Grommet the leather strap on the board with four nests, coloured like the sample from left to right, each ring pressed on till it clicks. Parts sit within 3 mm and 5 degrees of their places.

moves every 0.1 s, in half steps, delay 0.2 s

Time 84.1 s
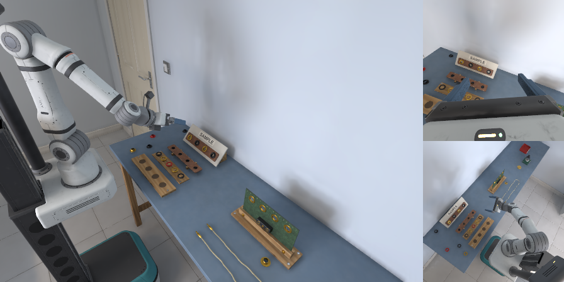C534 R462627472558551564581471450110e356538443

hold
B496500500
B486500500
B474500500
B468500500
B469500500
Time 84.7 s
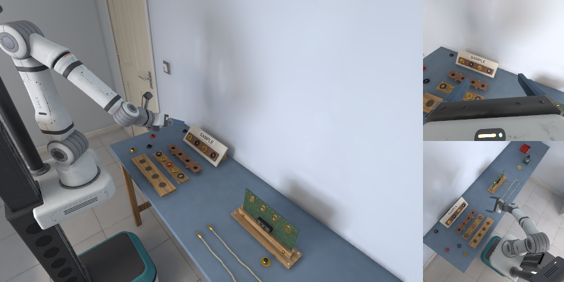C534 R460627470557551564582471450110e355538442

B477500500
hold
hold
hold
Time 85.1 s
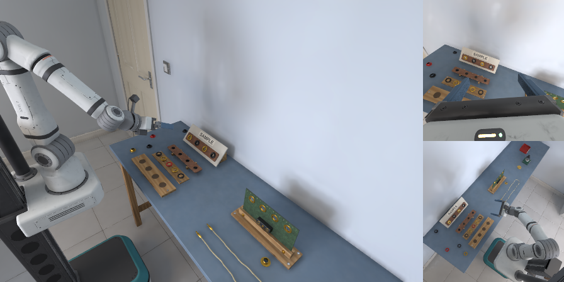C534 R450627462558551564581471450110e345538434

hold
hold
hold
R502500499500500500460
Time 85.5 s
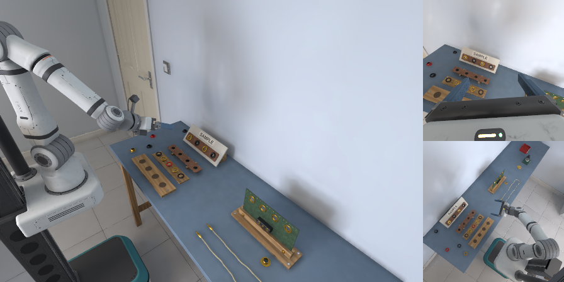C534 R450627462558551564581471450110e345538434

R510502492501502502460
R521504482501506502460
R541508465500512506460
R559510450501516508460
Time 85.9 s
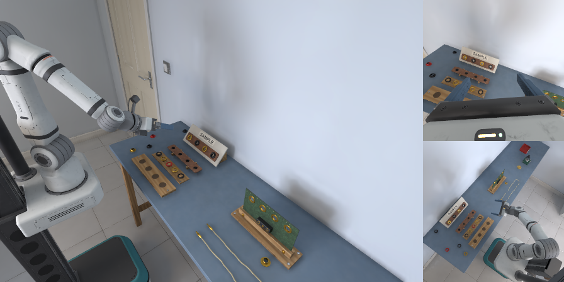C534 R451627462558551564581472449106e346538434

R574512439501520510460
R580514432502524512460
R582514430500526513466
R581514428499526511500
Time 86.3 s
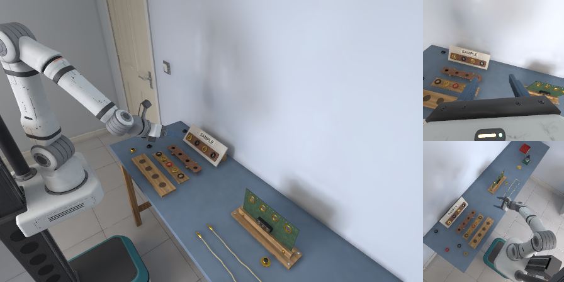C534 R465629451562554557576477439065e356539432

R583516427501524510500
R583516427502524512500
R583514427500524513500
R582512430499524511500
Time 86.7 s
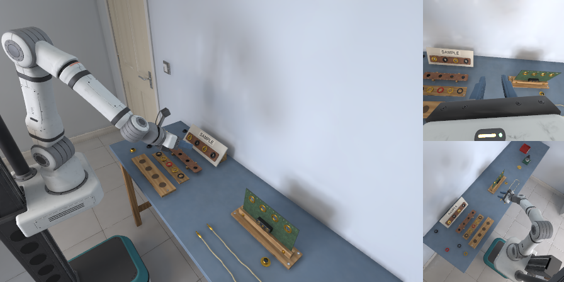C534 R480632438566559547567483428036e370541428

R582514430501524510500
R582514430501526510500
R581514428499526511500
R579514428500524513500
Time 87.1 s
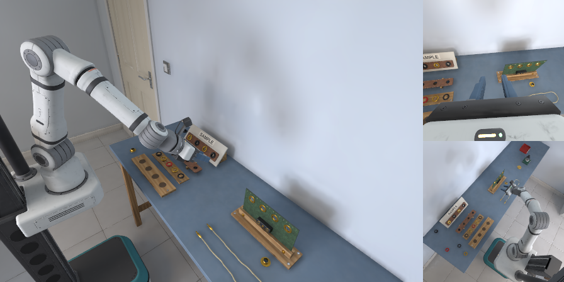C534 R499636421567565535554490416036e384545423

R579514428502524512500
R581514428501524510500
R582514430499524511500
R580514430499524511500
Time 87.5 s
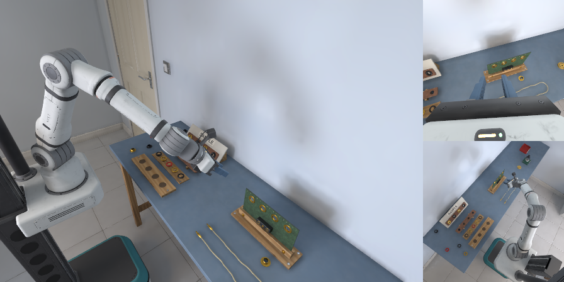C534 R514639408566571525541494409036e397552418

R579514428501526510500
R579514428501526510500
R580514430502524512500
R578514433502524512500
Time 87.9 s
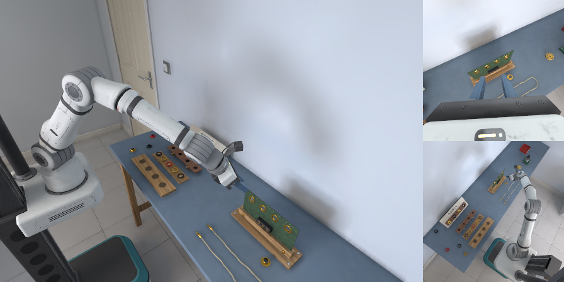C534 R533642391563576513523498403036e411563412

R573514435501522510500
R565510442501520508500
R547506458499514504500
R529504475499510503500
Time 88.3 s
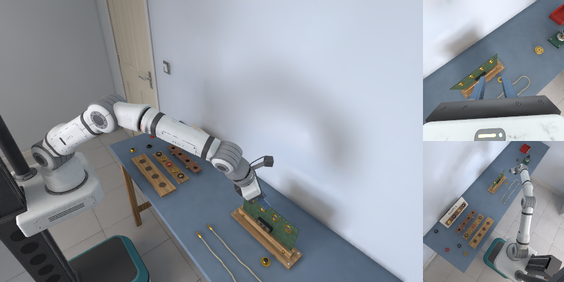C534 R549646377557582504507500400036e426581406

R513498489
hold
hold
hold
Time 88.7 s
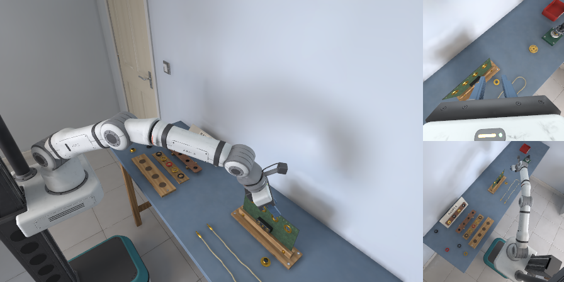C534 R554646372556583500501500400036e434595403

R500502500
R500508500e500508500
R500518500e500518500
R500526500e500528500
R500534500e500534500
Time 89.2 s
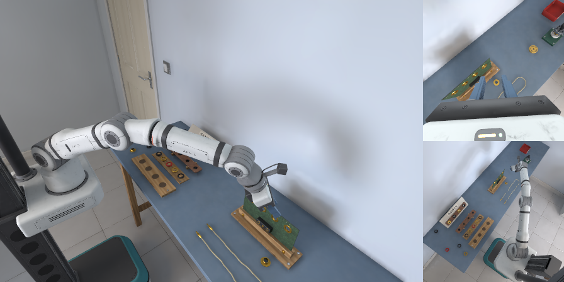C534 R554648372556583500501500400036e434595403

R498544501e500540500
R498552501e500544500
R500552500e500546500
R500546500e500544500
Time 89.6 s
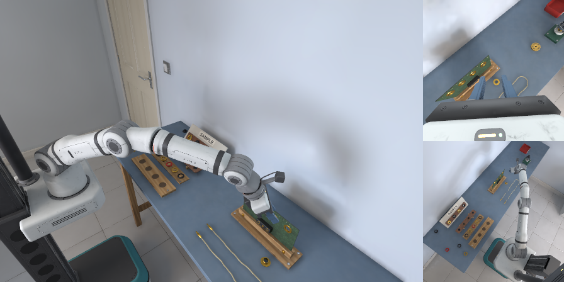C534 R554656372556583500501500400036e434602403

R500544500e500544500
R500544500e500544500
R500542500e500544500
R500542500e500544500
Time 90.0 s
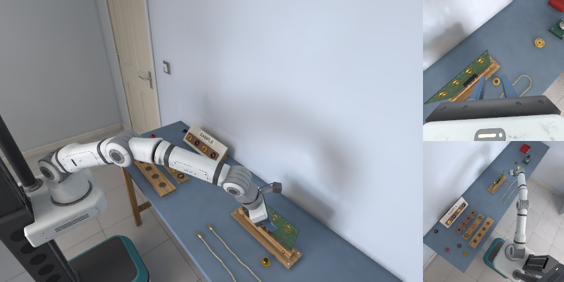C534 R554666372556583500501500400036e434611403

R499542498e500544500
R499542498e500542500
R500540500e500540500
R498538501e500540500
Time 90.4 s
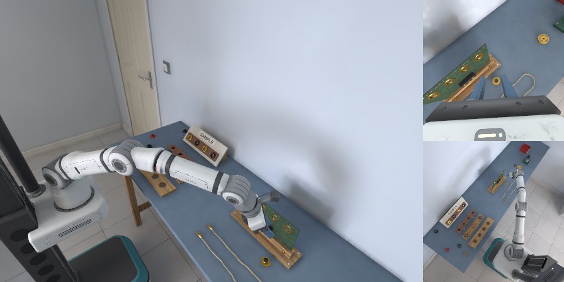C534 R554675372556583500501500400036e434621403

R498540501e500542500
R500544500e500546500
R500546500e500546500
R500546500e500546500
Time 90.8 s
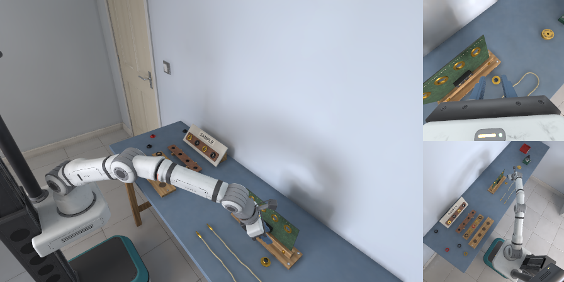C534 R554684372556583500501500400036e434629403

R500544500e500544500
R500542500e500542500
R500544500e500542500
R500540500e500542500
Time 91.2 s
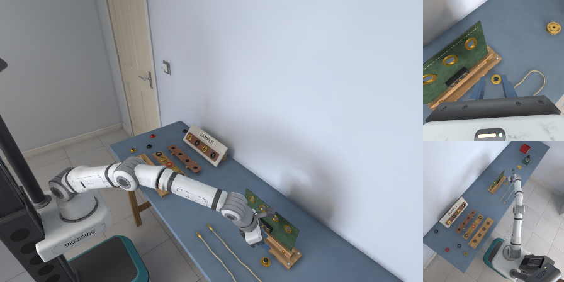C534 R554693372556583500501500400036e434639403

R500540500e500542500
R500540500e500542500
R500542500e500542500
R500540500e500542500
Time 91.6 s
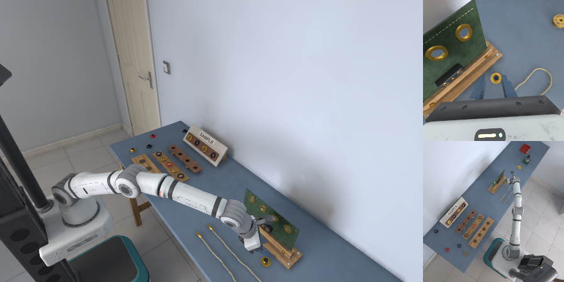C534 R554702372556583500501500400036e434648403

R500534500e500542500
R500526500e500538500
R498514501e500524500
R500506500
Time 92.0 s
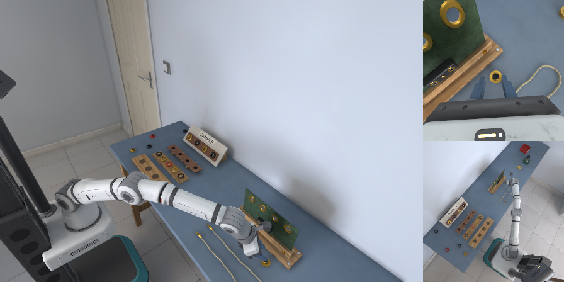C534 R554710372556583500501500400036e434656403

R500500500
hold
hold
hold
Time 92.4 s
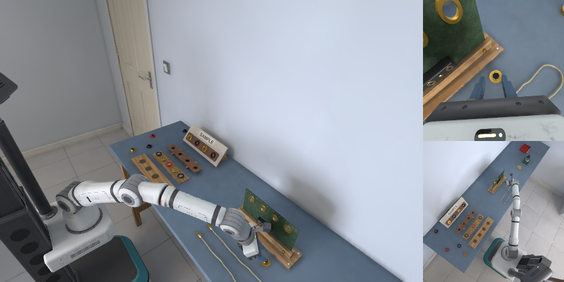C534 R554711372556583500501500400036e434660403

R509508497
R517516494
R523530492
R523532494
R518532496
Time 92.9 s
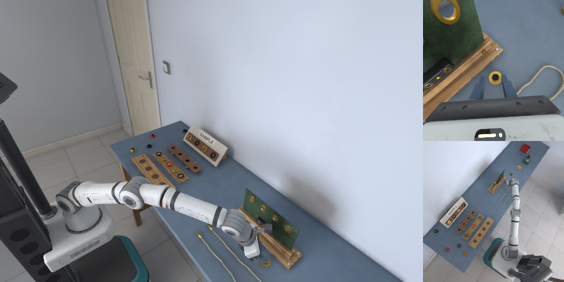C534 R555712372556583500501500400036e435663402

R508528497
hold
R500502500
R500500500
